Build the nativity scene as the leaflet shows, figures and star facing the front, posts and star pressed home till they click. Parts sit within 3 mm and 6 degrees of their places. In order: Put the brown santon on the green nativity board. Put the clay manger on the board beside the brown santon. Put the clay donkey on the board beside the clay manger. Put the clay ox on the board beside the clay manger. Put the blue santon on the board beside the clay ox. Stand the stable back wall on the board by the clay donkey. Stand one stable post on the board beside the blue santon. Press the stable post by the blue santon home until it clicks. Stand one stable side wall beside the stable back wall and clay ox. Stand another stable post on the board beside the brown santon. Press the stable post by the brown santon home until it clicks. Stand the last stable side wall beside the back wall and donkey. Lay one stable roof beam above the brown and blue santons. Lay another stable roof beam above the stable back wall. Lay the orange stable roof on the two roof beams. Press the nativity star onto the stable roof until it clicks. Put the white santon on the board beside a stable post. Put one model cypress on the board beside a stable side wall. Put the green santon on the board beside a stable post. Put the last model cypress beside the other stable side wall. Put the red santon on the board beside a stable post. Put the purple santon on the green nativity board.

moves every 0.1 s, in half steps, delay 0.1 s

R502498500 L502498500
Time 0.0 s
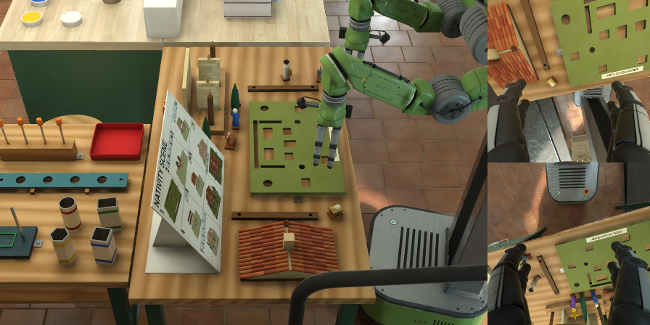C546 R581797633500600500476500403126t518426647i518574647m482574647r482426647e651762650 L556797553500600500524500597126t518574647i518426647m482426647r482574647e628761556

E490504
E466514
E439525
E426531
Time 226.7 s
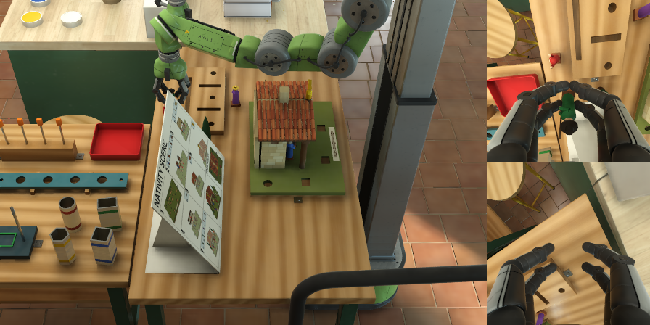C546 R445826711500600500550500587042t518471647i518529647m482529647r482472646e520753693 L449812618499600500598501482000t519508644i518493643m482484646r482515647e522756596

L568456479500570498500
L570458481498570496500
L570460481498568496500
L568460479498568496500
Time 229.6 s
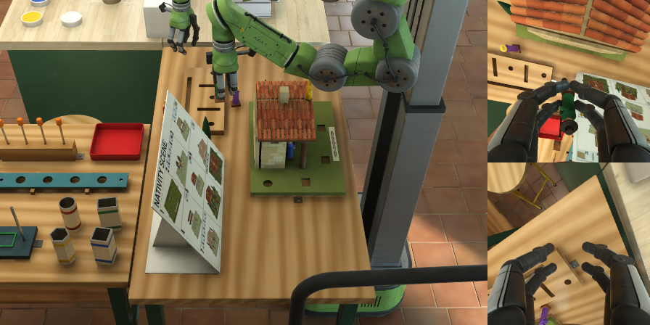C546 R450826703500600501550499587042t518471647i518529647m482529647r482472646e524753684 L487791599500600500520499402000t519508644i518493643m482484646r482515647e557755579

B497506500
B497505500
B498504500
hold
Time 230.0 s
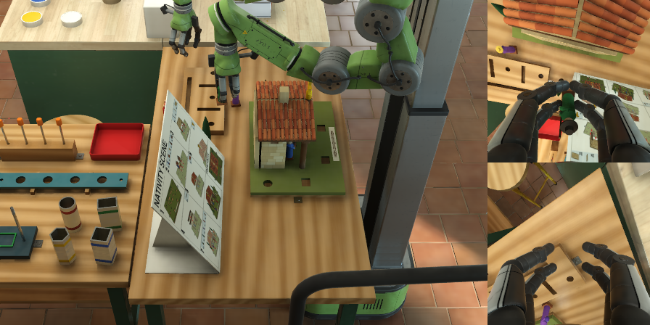C546 R451826700500600501550499587042t518471647i518529647m482529647r482472646e526753682 L489791596500600500520499402000t519508644i518493643m482484646r482515647e558755576

hold
B499501500
B499503500
B498504500
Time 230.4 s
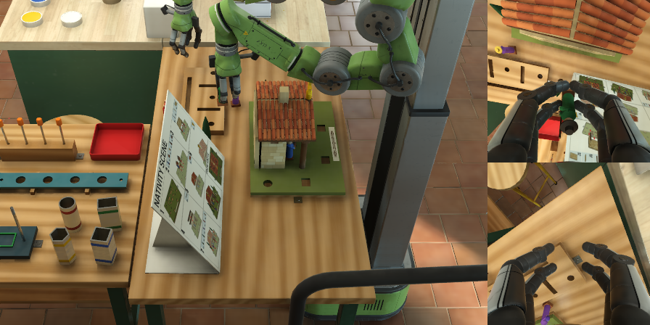C546 R451826699500600501550499587042t518471647i518529647m482529647r482472646e526753681 L489791596500600499520499402000t519508644i518493643m482484646r482515647e558755576

B497505500
B496506500
B496508500
B496509500
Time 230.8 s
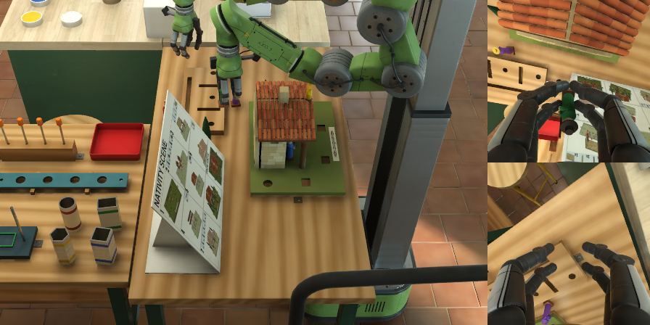C546 R452826697500600500550500587042t518471647i518529647m482529647r482472646e527753679 L490791594500600499520499402000t519508644i518493643m482484646r482515647e560755574

B496509500
B495509500
B495509500
B495509500
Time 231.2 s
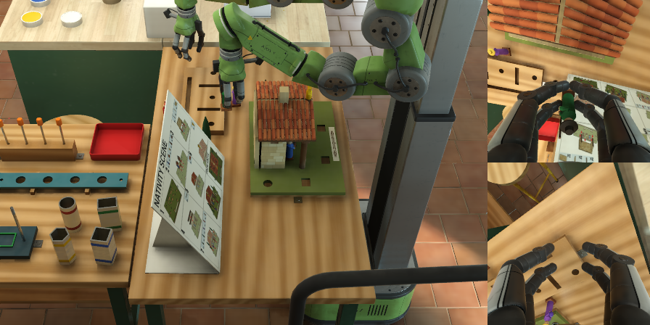C546 R454826693500600501550499587042t518471647i518529647m482529647r482472646e529753675 L492791590501600499520499402000t519508644i518493643m482484646r482515647e561755570

B495508500
B496508500
B496507500
B497506500
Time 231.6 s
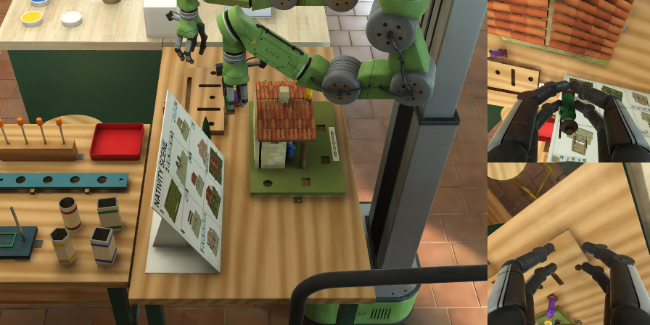C546 R457826690500600501550500587042t518471647i518529647m482529647r482472646e531753672 L494791586500600500520499402000t519508644i518493643m482484646r482515647e563755566

B497505500
hold
B499502500
hold
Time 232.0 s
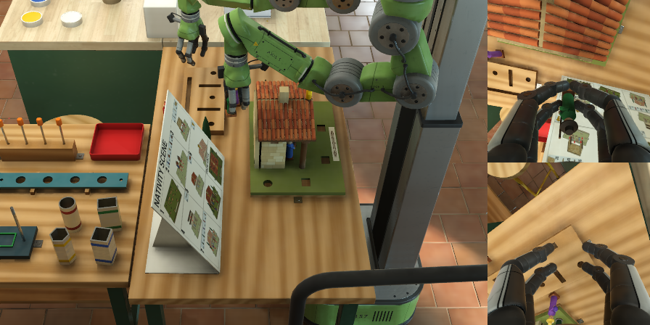C546 R458826688500600501550499587042t518471647i518529647m482529647r482472646e532753669 L495791584500600500520499402000t519508644i518493643m482484646r482515647e565755564

B499501500
B499502500
B498504500
B497506500
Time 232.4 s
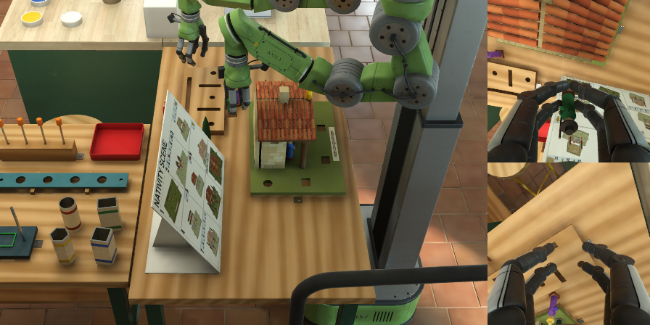C546 R458826687500600500550500587042t518471647i518529647m482529647r482472646e533753669 L495791584501600499520499402000t519508644i518493643m482484646r482515647e565755564

B496507500
B496508500
B496508500
B495509500
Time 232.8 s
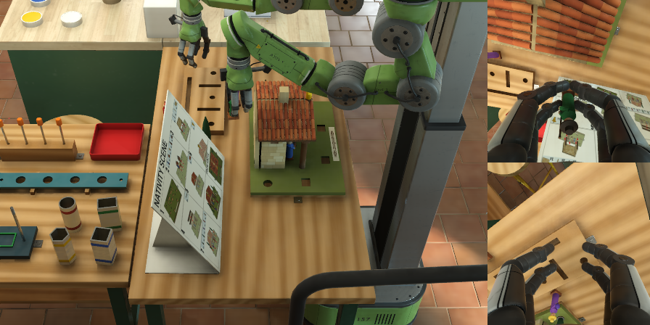C546 R459826684500600501550500587042t518471647i518529647m482529647r482472646e534753666 L497791581500600499520499402000t519508644i518493643m482484646r482515647e567755561

B495509500
B495509500
B495509500
B495509500
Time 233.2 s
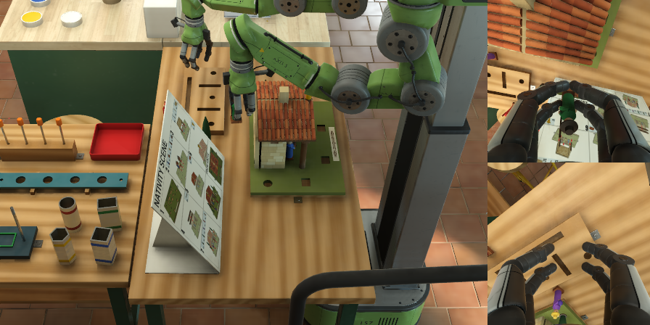C546 R461826681500600500550500587042t518471647i518529647m482529647r482472646e536753662 L499791577500600499520499402000t519508644i518493643m482484646r482515647e568755557

B496508500
B496507501
B497506501
B498505500
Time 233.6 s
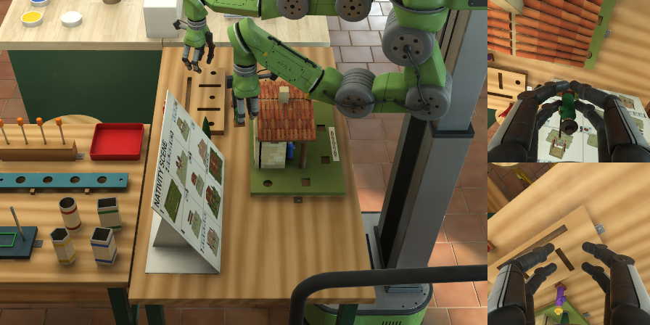C546 R463826677500600501550499587042t518471647i518529647m482529647r482472646e538753659 L501791574500600500520499402000t519508644i518493643m482484646r482515647e570755554

B498503499
hold
B499501500
B499502500
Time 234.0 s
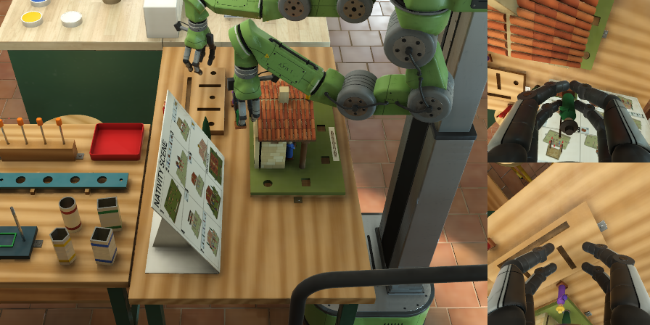C546 R464826675500600501550499587042t518471647i518529647m482529647r482472646e539753657 L502791572501600500520500402000t519508644i518493643m482484646r482515647e571755552

B498505500
B497507500
B496508500
B496508500
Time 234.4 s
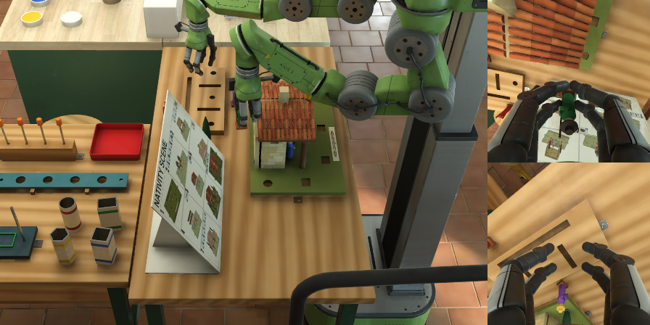C546 R465826674500600500550500587042t518471647i518529647m482529647r482472646e540753656 L502791571501600499520499402000t519508644i518493643m482484646r482515647e572755550

B496507501
B497505500
hold
hold
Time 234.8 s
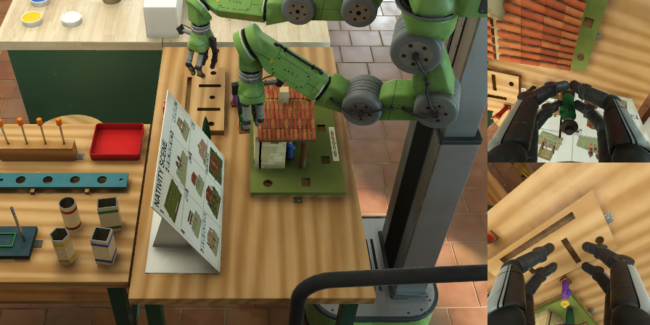C546 R467826670500600501550499587042t518471647i518529647m482529647r482472646e541753653 L505791567500600500520500402000t519508644i518493643m482484646r482515647e574755547

hold
hold
hold
hold
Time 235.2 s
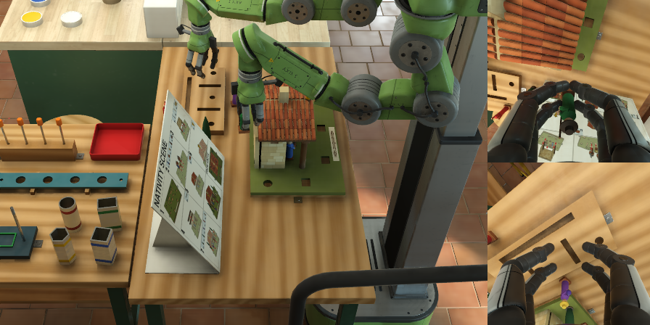C546 R466826671500600500550500587042t518471647i518529647m482529647r482472646e541753653 L504791568501600499520499402000t519508644i518493643m482484646r482515647e574755548

L508508482500516500500
L513518468500534500500
L517524460500544500500e520522486
L519526458500548500500e526518486
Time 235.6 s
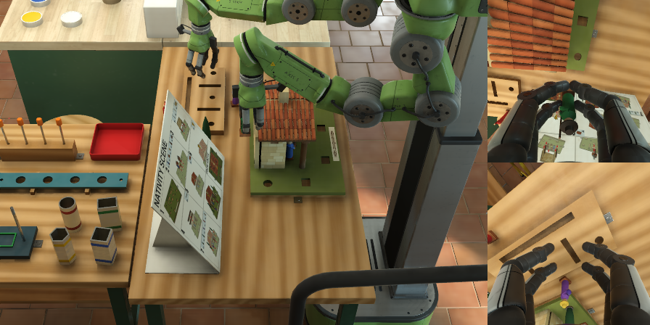C546 R467826671500600500550500587042t518471647i518529647m482529647r482472646e541753653 L505793565500600500509500400000t519508644i518493643m482484646r482515647e575758547

Re498500500 L521528458500550500500e524520488
L523528458498552500500
L527530460498550500500e532518491
L529532465500550500500e538512491
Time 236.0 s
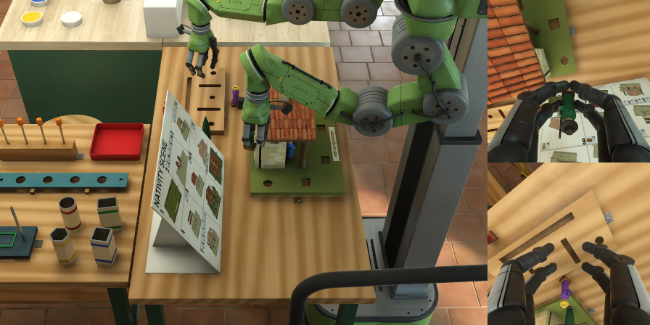C546 R467826671500600500550500587042t518471647i518529647m482529647r482472646e541753653 L509799556500600499472499404000t519508644i518493643m482484646r482515647e581763544

L529528471500552500500e536508493
L526526478498556500500e532508495
L530526485498554502500
L540532487500550502500
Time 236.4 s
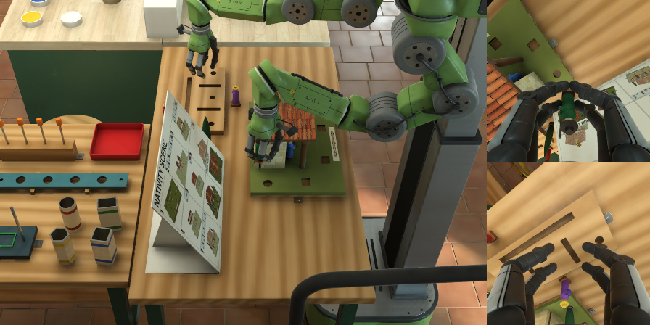C546 R467826671500600500550500587042t518471647i518529647m482529647r482472646e541753653 L514806550500600499438499421000t519508644i518493643m482484646r482515647e588764542

L546534491500550500500
L546534495500550500500
L546532501500548500500
L546530503500546500500
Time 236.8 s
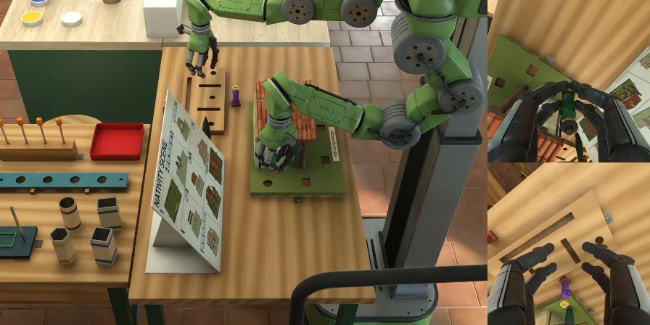C546 R467826671500600500550500587042t518471647i518529647m482529647r482472646e541753653 L523813548499600499414498449000t519508644i518493643m482484646r482515647e598770541

L542526505498540500500
L540524507500534500500
L550526513500522500500
L560530521500510500500
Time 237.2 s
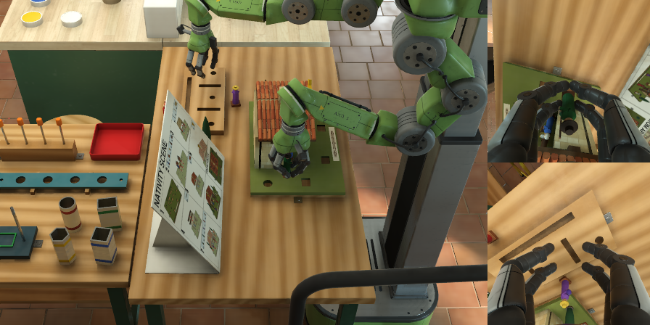C546 R467826671500600501550499587042t518471647i518529647m482529647r482472646e541753653 L532819549498600499403498477000t519508644i518493643m482484646r482515647e607774540

L562534525500504500500
L552536525
L536540519
L522542510
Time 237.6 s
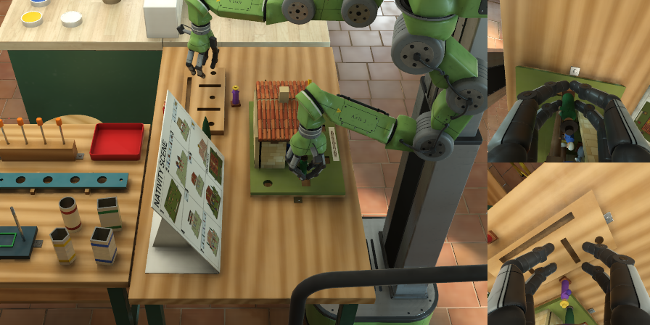C546 R467826671500600501550500587042t518471647i518529647m482529647r482472646e541753653 L543826554498600499402498482000t519508644i518493643m482484646r482515647e619775535

L510528504
hold
hold
hold
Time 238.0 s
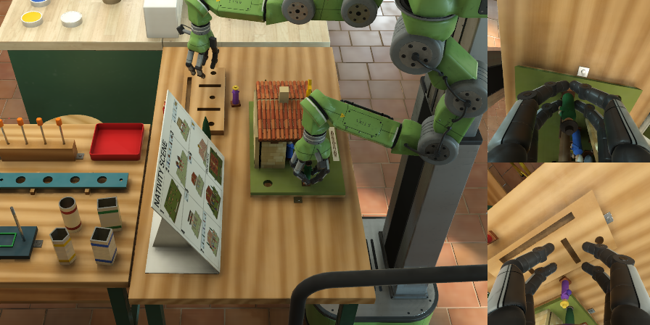C546 R467826671500600501550499587042t518471647i518529647m482529647r482472646e541753653 L546832555498600499402498482000t519508644i518493643m482484646r482515647e621776534

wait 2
L502500500
Le494510500
hold
L500500500
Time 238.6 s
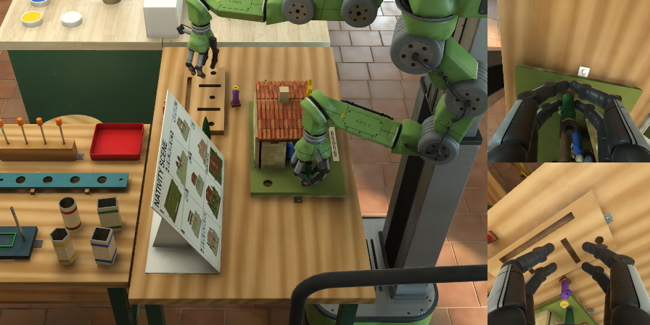C546 R467826671500600501550499587042t518471647i518529647m482529647r482472646e541753653 L546832555498600499402498482000t519508644i518493643m482484646r482515647e621776534

hold
hold
hold
L502498504
L502500508500500502500
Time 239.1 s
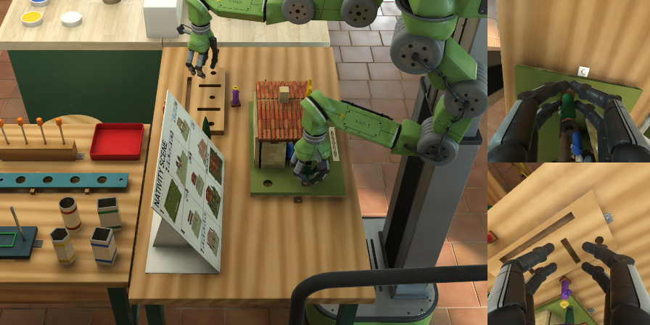C546 R467826671500600501550499587042t518471647i518529647m482529647r482472646e541753653 L546832555498600499402498482000t519508644i518493643m482484646r482515647e621776534

L502504508
L502508504
L502510500
L502510498
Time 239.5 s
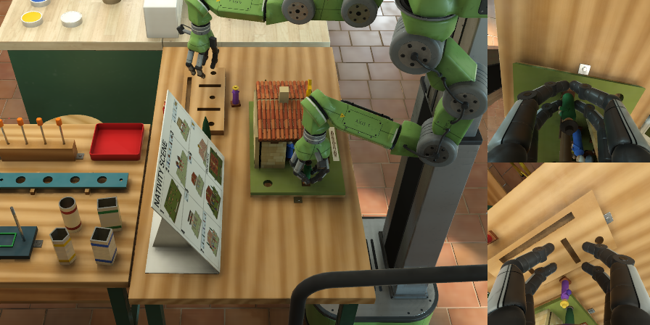C546 R467826671500600501550499587042t518471647i518529647m482529647r482472646e541753653 L546833557498600499402497482000t519508644i518493643m482484646r482515647e621777533

L502512498
L502512500
L502512500
L502512500
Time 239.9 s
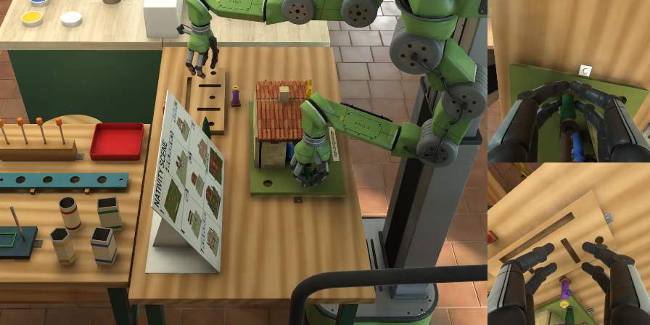C546 R467826671500600501550499587042t518471647i518529647m482529647r482472646e541753653 L546836557497600499402497482000t519508644i518493643m482484646r482515647e621777533

L502512498
Lm500510497
hold
hold
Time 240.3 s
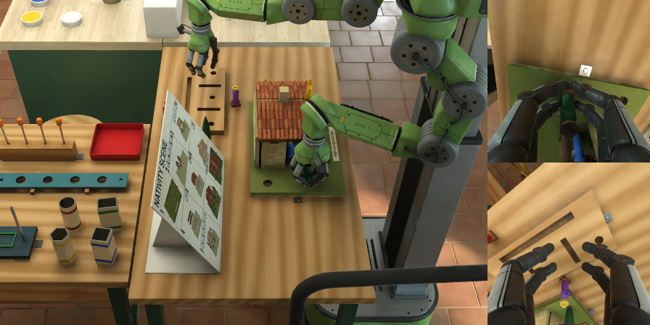C546 R467826671500600500550500587042t518471647i518529647m482529647r482472646e541753653 L546836557497600500402497482000t519508644i518493643m482484645r482515646e621777533

L504498498
L504488498
L502480498
L502476500r500490496
L502482500
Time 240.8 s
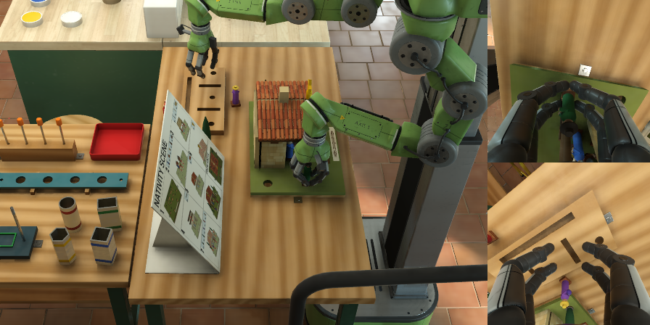C546 R467826671500600501550499587042t518471647i518529647m482529647r482472646e541753653 L546834556497600500402497482000t519508644i518493643m482484646r482515647e621777533

L502488500
hold
hold
hold
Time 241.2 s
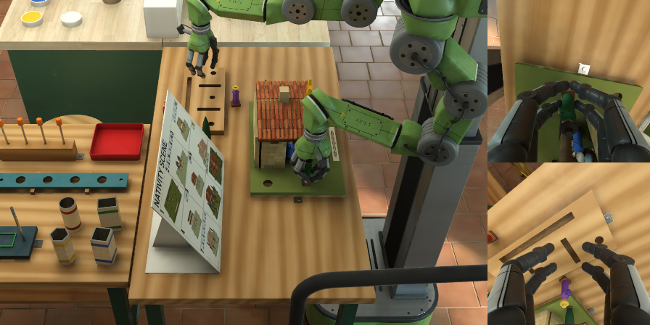C546 R467826671500600501550500587042t518471647i518529647m482529647r482472646e541753653 L546832556497600499402497482000t519508644i518493643m482484646r482515646e621776533

L500504498506506500500
L500510496514510500500
L500512496516512500500
L498512496516510500500
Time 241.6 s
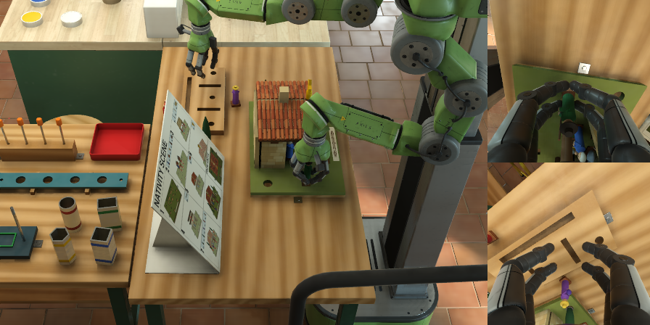C546 R467826671500600501550499587042t518471647i518529647m482529647r482472646e541753653 L546833556498600506401499486000t519508644i518493643m482484646r482515646e622776534

L500512496
L500510498
L502508500500502500500
L502506500
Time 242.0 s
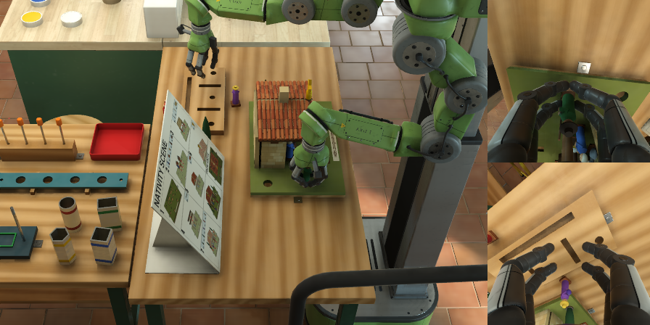C546 R467826671500600501550500587042t518471647i518529647m482529647r482472646e541753653 L545836556498599511401499490000t519508644i518493643m482484646r482515646e623777537

L502502498
L502500496498500502500
L502500500490500502500
L502502504484500500500
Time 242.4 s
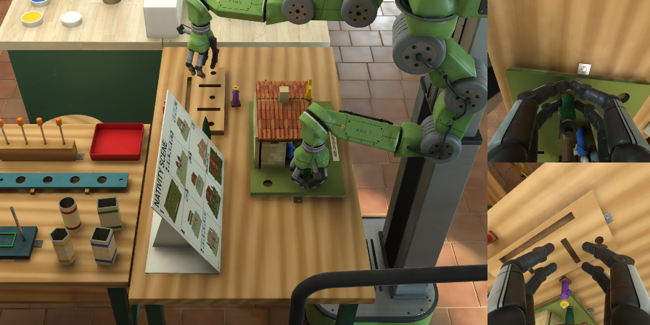C546 R467826671500600501550500587042t518471647i518529647m482529647r482472646e541753653 L545836556498599510400499490000t519508644i518493643m482484646r482515646e623778537

L502504504486500500500
L502506502
L502506502
L502506500
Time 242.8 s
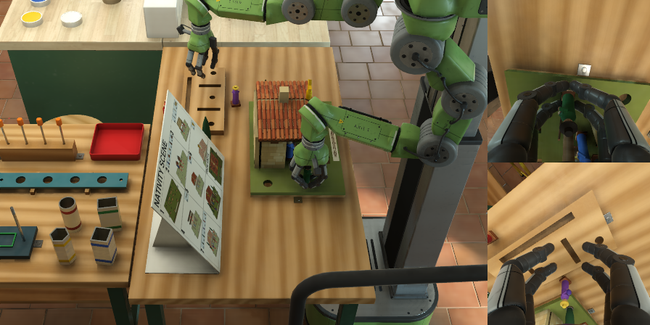C546 R467826671500600501550499587042t518471647i518529647m482529647r482472646e541753653 L545837556498600502400498491000t519508644i518493643m482484646r482515646e621778534

hold
L502502500
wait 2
Lt500499500
L502500500t500505501i500495501m500505498r500496498
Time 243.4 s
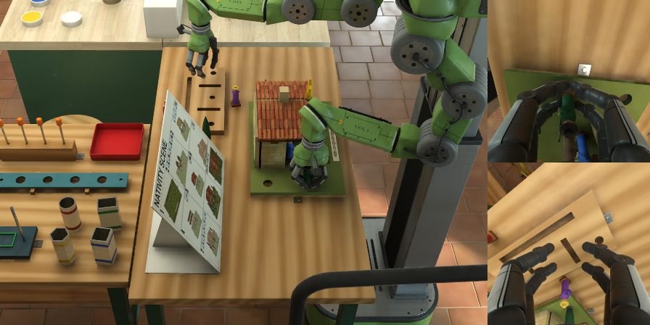C546 R467826671500600501550499587042t518471647i518529647m482529647r482472646e541753653 L545838556498600502400498491000t519508644i518493643m482484646r482515646e621778534

Lt500514502i500485503m500495500r500506500
Lt500520502i500479503m500488500r500513500
Li500482503m500486501r500514501
L502498498i500489501
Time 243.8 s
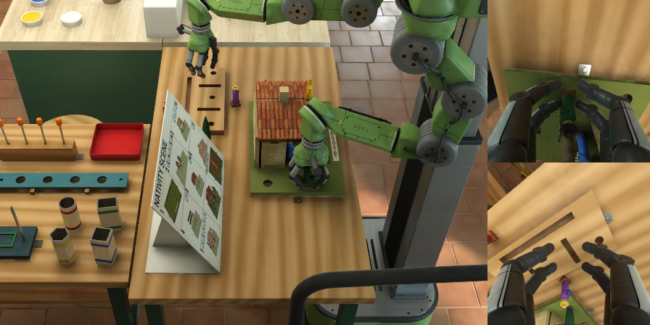C546 R467826671500600501550499587042t518471647i518529647m482529647r482472646e541753653 L545838557498600502400498491029t519524646i518478646m482478646r482522646e621778534

Lt500503500m500495500r500504500
Lm500499500
L502498500
hold
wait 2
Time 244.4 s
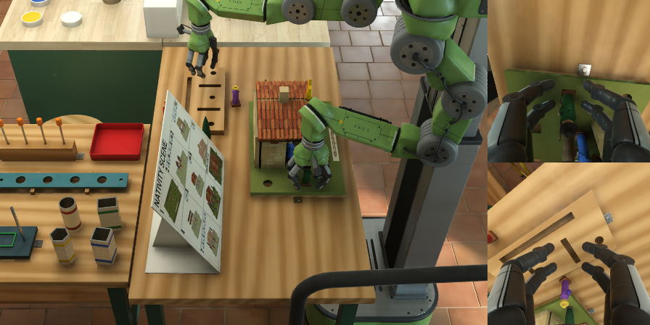C546 R467826671500600501550499587042t518471647i518529647m482529647r482472646e541753653 L545838556498600502400498491042t519529646i518471647m482471646r482529646e621778534

hold
L502494500
L502474500
L502448500
L500420500
L498402500498500500500t500498500i500503500m500502500r500497500e480480506
